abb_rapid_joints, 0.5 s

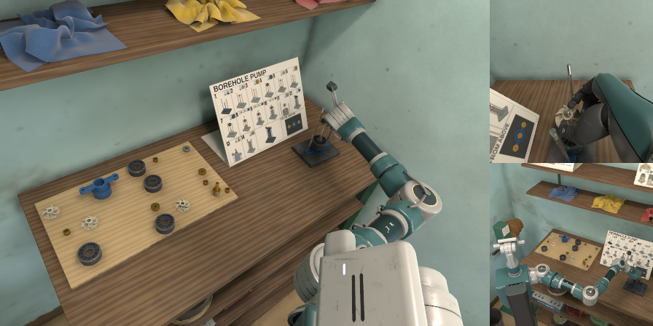R joints 99 135 -90 84 -141 66 -64, 11 -858 170, 36 -53 -77, -82 -57 0, 16, tips 15 25 124, 15 67 125, 7 44 66, -10 42 60, -21 41 54. Torso joints 719. Base. Camera 226 129 886, 4 -69 -72, -98 -18 12
MoveAbsJ [98.6,134.8,-90.2,83.9,-141.3,65.7,-64.1], vmax, fine, tool0;
g_MoveTo 15.5;
Set_thumb [14.9,24.8,124.1];
Set_index [15.1,67.2,125.3];
Set_middle [6.7,43.5,66.4];
Set_ring [-9.8,42.1,59.5];
Set_little [-21.2,40.6,54.0];
Set_torso [719.4];
Set_base [0.0,0.0,0.0];

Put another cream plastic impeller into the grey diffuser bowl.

MoveAbsJ [102.6,134.8,-103.4,81.6,-146.8,57.9,-55.6], vmax, fine, tool0;
g_MoveTo 1.0;
Set_thumb [15.0,28.9,123.3];
Set_index [15.2,62.9,124.4];
Set_middle [6.6,43.5,66.6];
Set_little [-21.6,40.6,53.3];
